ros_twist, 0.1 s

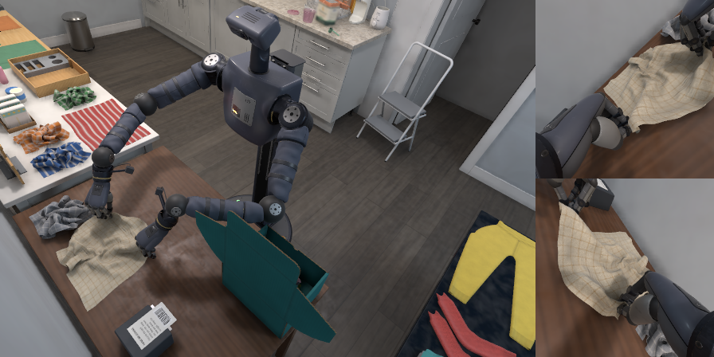R 682 -108 43, -3 4 -100, 80 60 0, 0, tips 15 40 124, 22 50 126, 6 50 125, -12 47 122, -27 49 110. L 650 132 63, -1 -5 -100, -99 17 0, 0, tips 15 -42 121, 21 -48 125, 5 -41 122, -12 -47 122, -28 -49 109. Base. Camera 868 768 1057, -55 -44 -71, -70 71 11

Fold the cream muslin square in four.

right_twist: {linear: {x: -0.025, y: -0.014, z: 0.037}, angular: {x: -0.04, y: 0.07, z: -0.07}}
right_gripper: {position: 0.000}
right_thumb: {thumb_x: 0.000, thumb_y: 0.000, thumb_z: 0.000}
right_index: {index_x: 0.000, index_y: 0.000, index_z: 0.000}
right_middle: {middle_x: 0.000, middle_y: 0.000, middle_z: 0.000}
right_ring: {ring_x: 0.000, ring_y: 0.000, ring_z: 0.000}
right_little: {little_x: 0.000, little_y: 0.000, little_z: 0.000}
left_twist: {linear: {x: 0.000, y: 0.000, z: 0.000}, angular: {x: 0.00, y: 0.00, z: 0.00}}
left_gripper: {position: 0.000}
left_thumb: {thumb_x: 0.000, thumb_y: 0.000, thumb_z: 0.000}
left_index: {index_x: 0.000, index_y: 0.000, index_z: 0.000}
left_middle: {middle_x: 0.000, middle_y: 0.000, middle_z: 0.000}
left_ring: {ring_x: 0.000, ring_y: 0.000, ring_z: 0.000}
left_little: {little_x: 0.000, little_y: 0.000, little_z: 0.000}
cmd_vel: {linear: {x: 0.000, y: 0.000}, angular: {z: 0.00}}
